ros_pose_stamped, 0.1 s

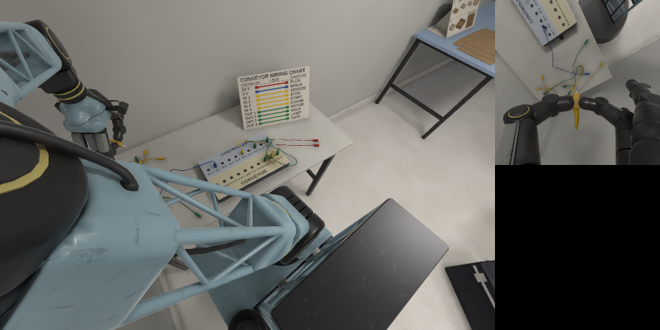R 529 237 480, -1 -2 -100, -77 64 -1, 6, tips 0 -18 157, 30 94 176, 0 12 160, -30 95 176. Base. Head -37 58. Camera -6 161 969, 43 -32 -85, -60 -80 0
pose: {position: {x: 0.5288, y: 0.2373, z: 0.4804}, orientation: {x: 0.426, y: -0.905, z: 0.008, w: 0.009}}
gripper: {position: 0.0063}
thumb: {thumb_x: 0.0000, thumb_y: -0.0177, thumb_z: 0.1571}
index: {index_x: 0.0303, index_y: 0.0941, index_z: 0.1764}
middle: {middle_x: 0.0000, middle_y: 0.0118, middle_z: 0.1595}
ring: {ring_x: -0.0303, ring_y: 0.0949, ring_z: 0.1761}
base: {forward: 0.0000, left: 0.0000, turn_left: 0.000}
head: {pan: -0.646, tilt: 1.009}

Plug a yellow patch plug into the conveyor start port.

pose: {position: {x: 0.5266, y: 0.2345, z: 0.4993}, orientation: {x: 0.426, y: -0.905, z: 0.003, w: 0.001}}
gripper: {position: 0.0000}
thumb: {thumb_x: 0.0000, thumb_y: -0.0027, thumb_z: 0.1491}
index: {index_x: 0.0303, index_y: 0.0937, index_z: 0.1766}
middle: {middle_x: 0.0000, middle_y: -0.0098, middle_z: 0.1458}
ring: {ring_x: -0.0303, ring_y: 0.0945, ring_z: 0.1763}
base: {forward: 0.0001, left: 0.0000, turn_left: 0.000}
